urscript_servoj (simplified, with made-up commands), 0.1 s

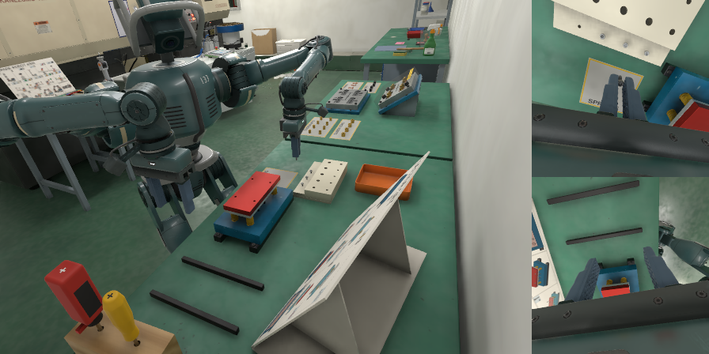R joints 120 50 -108 103 -70 91 -66, 445 -237 215, 0 0 -100, -90 -44 0, 62. L joints 114 59 -113 131 -83 80 97, 343 220 117, 1 0 -100, 49 -87 0, 8. Torso joints 353. Base. Camera 963 -400 565, -67 53 -52, 65 75 -9
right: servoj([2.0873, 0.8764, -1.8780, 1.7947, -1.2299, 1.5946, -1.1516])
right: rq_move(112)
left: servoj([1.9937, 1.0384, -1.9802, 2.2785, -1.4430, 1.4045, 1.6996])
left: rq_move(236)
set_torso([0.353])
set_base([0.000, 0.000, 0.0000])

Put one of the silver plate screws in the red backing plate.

right: servoj([2.1143, 0.9520, -1.8882, 1.7088, -1.2438, 1.6598, -1.3104])
left: servoj([1.9987, 0.8649, -1.9245, 2.2517, -1.3739, 1.3820, 1.8338])
left: rq_move(241)
set_base([0.000, 0.000, 0.0004])
